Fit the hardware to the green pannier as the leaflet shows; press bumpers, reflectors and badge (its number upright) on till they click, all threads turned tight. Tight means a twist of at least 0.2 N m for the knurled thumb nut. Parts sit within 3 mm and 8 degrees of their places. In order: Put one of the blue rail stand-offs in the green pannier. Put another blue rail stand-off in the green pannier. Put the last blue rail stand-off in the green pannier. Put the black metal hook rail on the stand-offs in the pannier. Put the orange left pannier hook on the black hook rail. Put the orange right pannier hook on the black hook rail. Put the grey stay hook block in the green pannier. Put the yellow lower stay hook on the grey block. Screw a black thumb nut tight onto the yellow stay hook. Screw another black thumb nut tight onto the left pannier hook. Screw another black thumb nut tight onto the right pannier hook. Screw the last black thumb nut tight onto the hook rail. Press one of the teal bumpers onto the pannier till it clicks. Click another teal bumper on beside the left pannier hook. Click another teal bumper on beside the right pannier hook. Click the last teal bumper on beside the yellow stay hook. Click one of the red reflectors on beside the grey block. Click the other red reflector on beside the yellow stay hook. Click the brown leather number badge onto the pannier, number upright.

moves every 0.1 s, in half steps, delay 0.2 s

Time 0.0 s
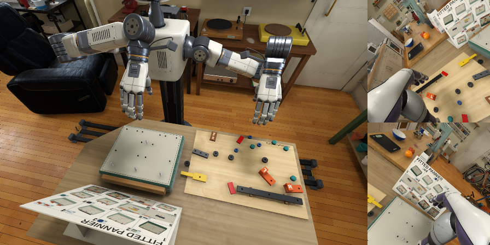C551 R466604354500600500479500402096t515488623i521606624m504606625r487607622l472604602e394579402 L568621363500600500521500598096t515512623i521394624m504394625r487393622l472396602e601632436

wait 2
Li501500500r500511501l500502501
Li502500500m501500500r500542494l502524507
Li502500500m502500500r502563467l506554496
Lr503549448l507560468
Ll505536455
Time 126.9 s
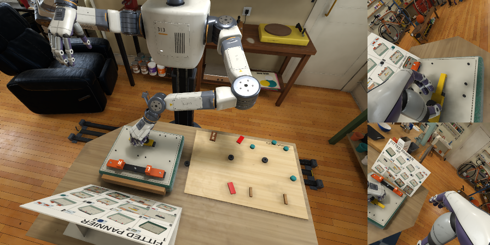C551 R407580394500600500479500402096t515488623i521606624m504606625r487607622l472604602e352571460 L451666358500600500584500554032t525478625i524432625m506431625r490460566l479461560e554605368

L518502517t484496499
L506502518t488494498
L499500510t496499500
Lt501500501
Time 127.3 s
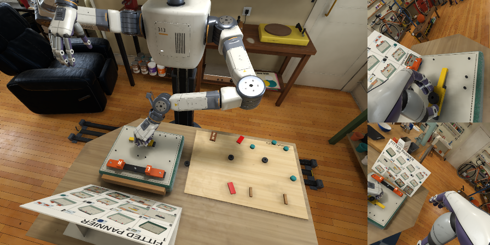C551 R408580393500600500479500402096t515488623i521606624m504606625r487607622l472604602e352571460 L455667358500600500584500555029t514475624i524431625m506431625r490460566l479461560e558605369

Lt504501501
hold
hold
L501502498
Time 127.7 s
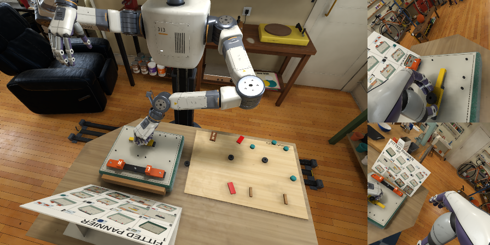C551 R407580394500600500479500402096t515488623i521606624m504606625r487607622l472604602e352571460 L455666359500600499584500555029t515475624i524431625m506431625r490460566l479461560e558605368

L501502498
Le499492498
hold
hold
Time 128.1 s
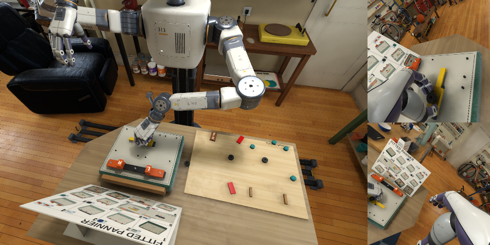C551 R407580394500600500479500402096t515488623i521606624m504606625r487607622l472604602e352571460 L455667359500600500584500555029t515475624i524431625m506431625r490460566l479461560e558605368

L500500500
Lt500495500i500504500m500504500
hold
Lt500495500i500504500m500504500
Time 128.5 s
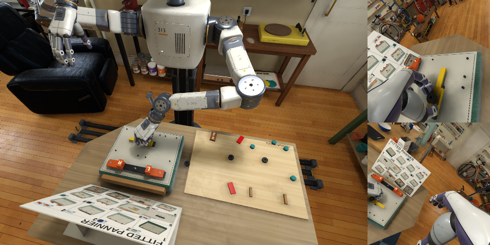C551 R407580393500600500479500402096t515488623i521606624m504606625r487607622l472604602e352571460 L455667359500600500584500555028t515474624i524432625m506432625r490460566l479461560e558604368

L500500500502500499500t500501500i500504500m500504500
Lt500494498i499502499m500501499
L500500500500502500500t502482494i498508497m500506497r500500498l500500498
L500500500500506500500t503471489i498513496m499511495r500500497
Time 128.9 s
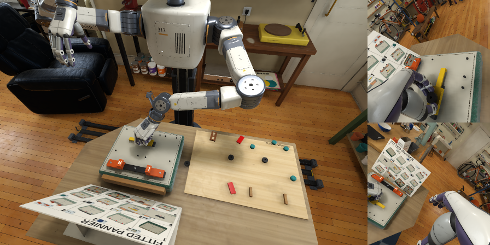C551 R407580393500600500479500402096t515488623i521606624m504606625r487607622l472604602e352571460 L455667359500600501584499554022t515472624i524435625m506436625r490460566l479461560e558604368

L501498498500516500500t503470488i498514495m499512495l501500497
L501498498500526500500i498515495r500500497
L499498498500534500500m500512495r500500497l501499497
L499498498500538500500t502473490m500511496r500500497
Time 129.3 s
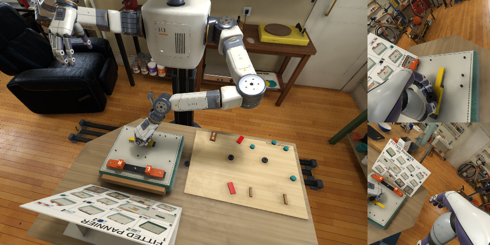C551 R407580394500600500479500402096t515488623i521606624m504606625r487607622l472604602e352571460 L455667359501600500589499546018t516469624i524435625m505437624r490460562l479461557e558603368

L500500500500540500500t500474490i498514496m501509497r500500497l500500498
L499500502500540500500t498476491i498513496m501507497r500500497l500500498
L499500502500540500500t496478492i498512496m501506497l500500498
L498500501500538500500t495481493i499512496m500506497r499499498l500499498
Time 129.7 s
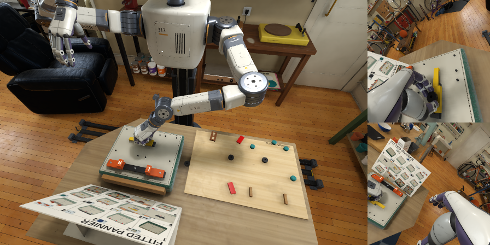C551 R407580393500600500479500402096t515488623i521606624m504606625r487607622l472604602e352571460 L455667359501600500598499522018t519469624i523435625m506438624r491460559l479461554e559600368

L499500502500540500500t494482494i499511497m500505498e494496498
L499500502500538500500t494483494l500499499
L499500502500526500500r500498499l500499499
Lt493482494
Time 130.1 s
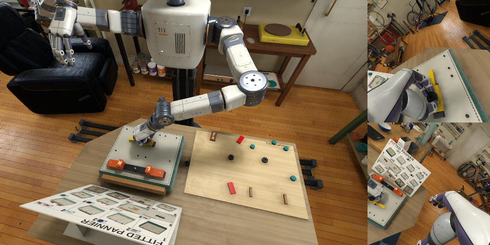C551 R407580393500600500479500402096t515488623i521606624m504606625r487607622l472604602e352571460 L455667359501600500600499496018t519469624i523434625m505438624r490459557l479460552e558599367

hold
Lt492481493i499512496m501506498l500499500
hold
Lt496490497i500506498m500503499
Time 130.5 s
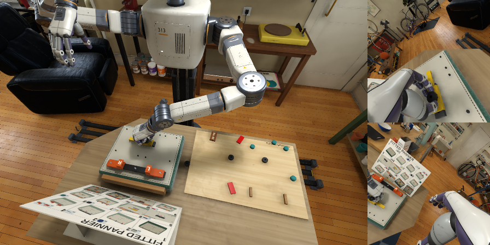C551 R407580393500600500479500402096t515488623i521606624m504606625r487607622l472604602e352571460 L455667359500600500600499492018t519469624i523434625m505438624r490458556l478459551e557600367

Lt501500500i500499500m499500500l500501500
Lt501502500i499497500m499498500
Lt501504500i499495500m500496500
L506488500500498500500t499506500i500494500m501494500r500501502l501500501
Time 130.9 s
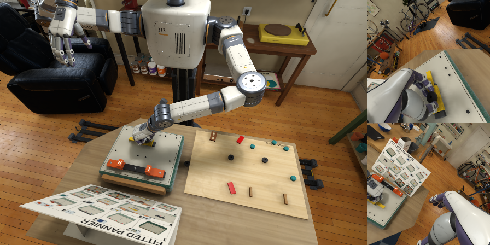C551 R407580393500600500479500402096t515488623i521606624m504606625r487607622l472604602e352571460 L455667359501600500600499491021t519471624i524433625m505436625r490457556l478459551e557600367

L516464496500496500500t498506500i500497500m501493500r500501504l501501503
L539450492500486500500t497507500i500496500m501492500
L567452490500474500500i500497500r500501506l500501505
L589466490500464500500t498503500l500501504e591464522
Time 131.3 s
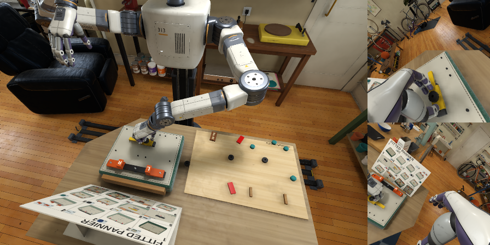C551 R407580393500600500479500402096t515488623i521606624m504606625r487607622l472604602e352571460 L458661358501600500600499495035t517478624i523427625m506428625r490458560l478460554e561596368

L598478488500460500500r500501505l500501504e598466530
L602490489502460501500r500500502l501501502
L600498489502462501500r500500502l501500502
L601500487500462500500
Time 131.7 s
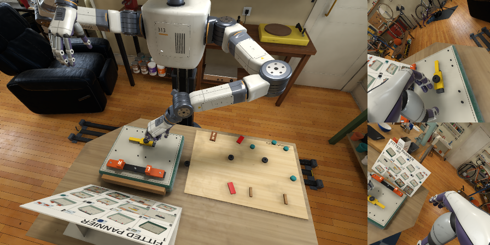C551 R407580394500600500479500402096t515488623i521606624m504606625r487607622l472604602e352571460 L477656356500600500598500521041t515481624i523425625m506425625r490460565l478461559e580591373

L601500487500460500500
L600500489500460500500m500500501
L602500489500460500500e575494561
L602500489500460500500
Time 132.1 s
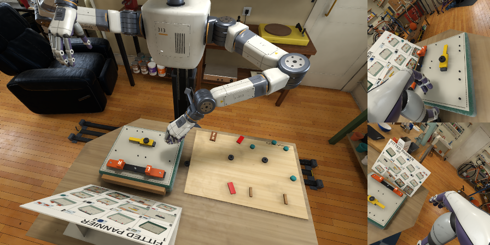C551 R407580393500600500479500402096t515488623i521606624m504606625r487607622l472604602e352571460 L497656354499600500589501546041t515481624i523425625m506425625r490460566l479461560e597591384

L602500489501460498500
L600502489501462498500
L601500487500462500500
L601502487500460500500
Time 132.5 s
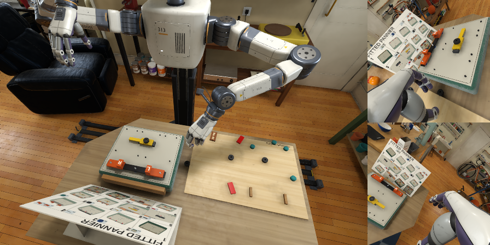C551 R407580394500600500479500402096t515488623i521606624m504606625r487607622l472604602e352571460 L517656351500600500573500569041t515481624i523425625m506425626r490460566l479461560e611590397

L602508489500460500500
L600518491501460498500
L596530490501460498500
L585546489500460500500
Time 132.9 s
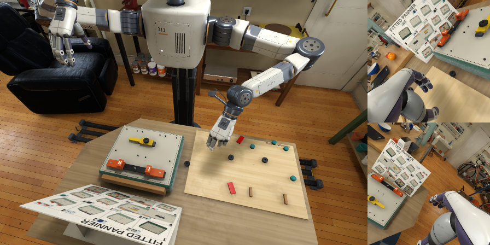C551 R407580394500600500479500402096t515488623i521606624m504606625r487607622l472604602e352571460 L537658349499600500552501586041t515481624i523425625m506425626r490460566l479461560e620590411

L577562489500460500500
L564568494500466500500
L545562495500476500500
L528544497500486500500
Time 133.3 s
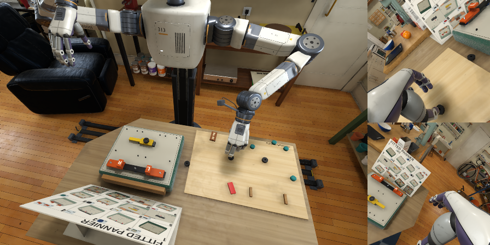C551 R407580394500600500479500402096t515488623i521606624m504606625r487607622l472604602e352571460 L552669347499600500527500596041t515481624i523425625m506425626r490460566l479461560e623591417

L513522499
hold
hold
hold
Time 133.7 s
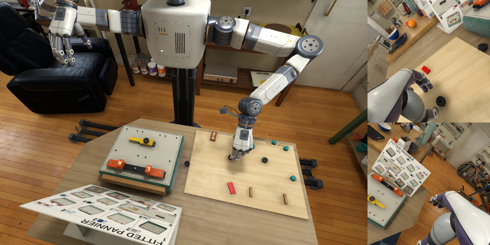C551 R407580393500600500479500402096t515488623i521606624m504606625r487607622l472604602e352571460 L556674347499600500521500598041t515481624i523425625m506425626r490460566l479461560e623593417

hold
hold
hold
L498498499
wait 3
L500518500501500498500
L499536502
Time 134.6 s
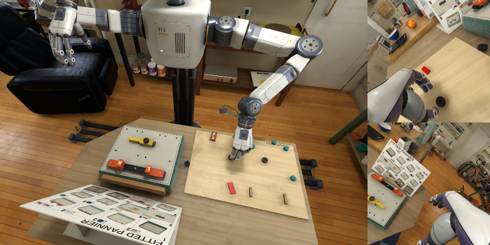C551 R407580393500600500479500402096t515488623i521606624m504606625r487607622l472604602e352571460 L556674347499600500521500598041t515481624i523425625m506425626r490460566l479461560e623593417

L499552502e489512479
L500554500m500501500e488510476
L498544499t500495500i500502500m500503499r500500499l500500499e489508479
L500530500t500496500i500504500m500505500l499500500e493508488
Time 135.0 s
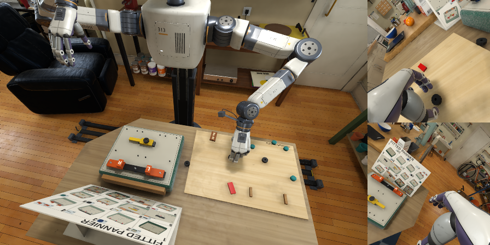C551 R407580394500600500479500402096t515488623i521606624m504606625r487607622l472604602e352571460 L556681347500600500521500598041t515481624i523425625m506425626r490460566l479461560e622594415

L500516500t500489500i500511500m500512500l500500501e499508498
Lt500491500i500511500l500500501e500504500
Lt500496499i500501500m500501499l501500499
Lt500491498i500502499m500502498r500500498l501500497
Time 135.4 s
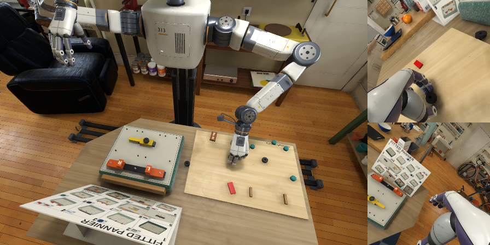C551 R407580394500600500479500402096t515488623i521606624m504606625r487607622l472604602e352571460 L556687347500600500521500598022t515472624i523435625m506435626r490460566l479461560e620596412

Lt501486496i499505498m500505497r500500497
L500496500t501488497m500507498r500500497l501500497
L500472500i499507498m500507498r500500497
L500446500r500500497l500500498
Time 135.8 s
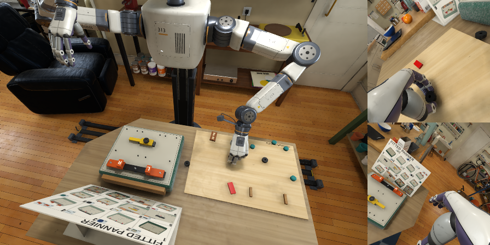C551 R407580393500600500479500402096t515488623i521606624m504606625r487607622l472604602e352571460 L556687347500600500521500598020t515469624i523434625m506435625r490460563l479461557e620596412

L500434500r500500497l500500498
L499444502r500500497l500500498
L500468500
L501488498r500499498l500499498
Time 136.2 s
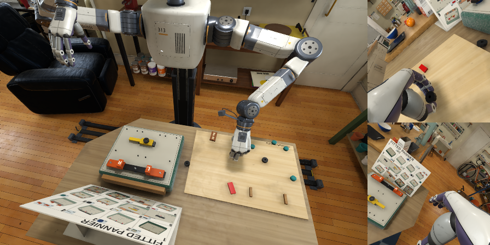C551 R407580394500600500479500402096t515488623i521606624m504606625r487607622l472604602e352571460 L556676347500600500521500598019t516469624i523435625m506435625r491460559l479461554e622593416

hold
L500500500
Lr499499499l500499499
L490488497500496500500
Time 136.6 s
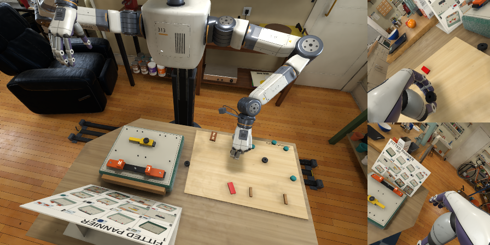C551 R407580393500600500479500402096t515488623i521606624m504606625r487607622l472604602e352571460 L556674347500600500521500598019t516469624i523435625m506435625r491459557l479460552e622592416

L473472491500490500500
L449452482500484500500r500499499l500499499
L430438476500478500500
L412432471500474500500
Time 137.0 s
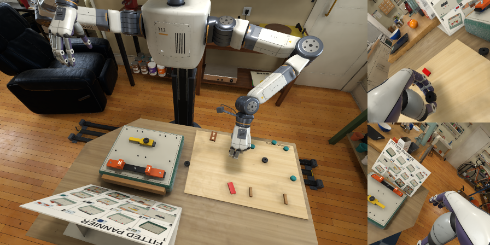C551 R407580394500600500479500402096t515488623i521606624m504606625r487607622l472604602e352571460 L551669346500600500515500599019t516469624i523435625m506435625r490458556l478459551e621592413

L405442469500470500500e433494400
L397456467500470500500e418500394
L394472464500472500500e402504394
L389484465500472500500e388508398
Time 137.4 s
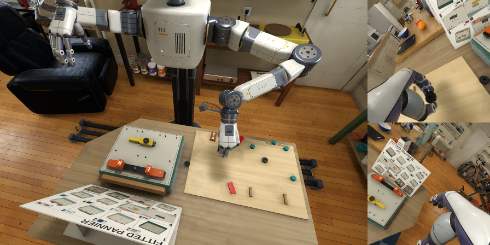C551 R407580394500600500479500402096t515488623i521606624m504606625r487607622l472604602e352571460 L533658340500600500496500600019t516469624i523435625m506435625r490458556l478458551e609592395

L388494462500472500500
L386496462500472500500
L387500464500472500500
L389500465500470500500
